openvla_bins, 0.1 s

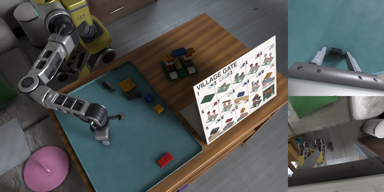R -860 -526 1334, 4 51 86, -55 -71 44, 110. L -161 168 994, 4 51 86, 6 86 -51, 62. Base. Camera 1735, -4 -51 -86

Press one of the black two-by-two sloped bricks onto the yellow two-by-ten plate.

128 128 128 128 128 128 255 128 128 128 128 128 128 50 128 128 128
